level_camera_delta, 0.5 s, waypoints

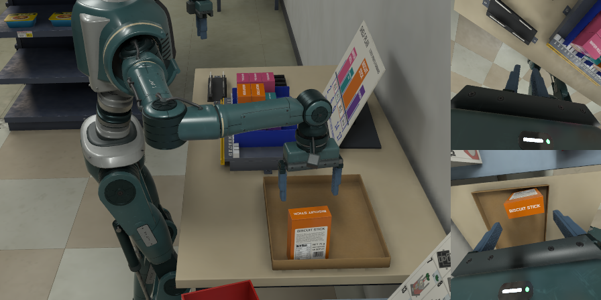R 166 760 1089, 0 100 1, -99 1 -15, 106. L -96 694 1936, 0 100 0, 37 0 -93, 24. Base. Camera 1797, -1 51 86, 100 3 0

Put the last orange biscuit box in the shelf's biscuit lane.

R502500487499504499500 L500500500500500500500 B500500500
